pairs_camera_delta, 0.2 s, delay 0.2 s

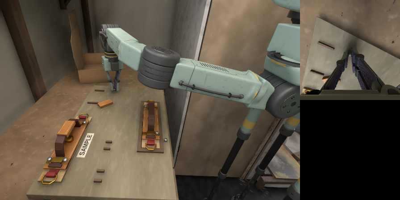R -175 -66 809, -6 84 53, 90 -19 39, 9. Base. Camera 436, 6 -84 -53

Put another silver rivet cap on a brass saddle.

position x=+38 y=-26 z=-48 rotation rx=-0.6 ry=+8.9 rz=+5.9 grip=-9 | base forward=+0 left=+0 turn_left=+0.0
